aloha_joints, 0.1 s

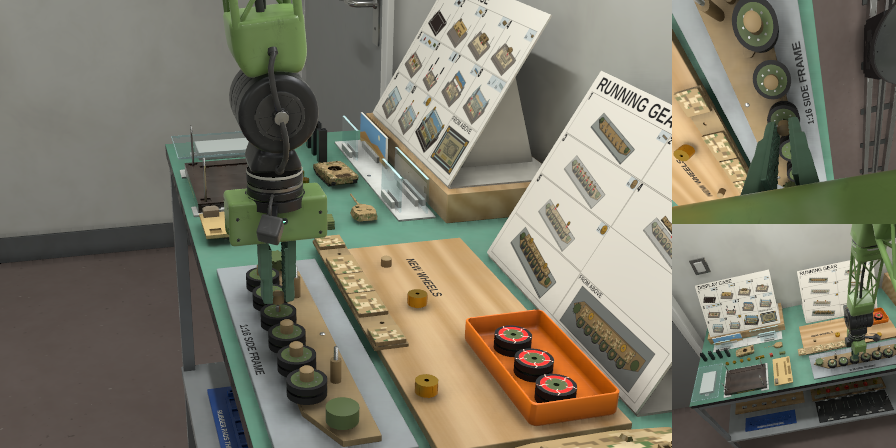R joints 2 59 115 0 5 -91, 766 -24 54, 0 0 -100, -100 2 0, 14. Torso joints 858. Base. Camera 559 -1020 580, 25 89 -39, 96 -27 0
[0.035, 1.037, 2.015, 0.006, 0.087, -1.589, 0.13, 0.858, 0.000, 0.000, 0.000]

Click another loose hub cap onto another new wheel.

[0.035, 1.038, 2.014, 0.007, 0.086, -1.590, 0.00, 0.858, 0.000, 0.000, 0.000]
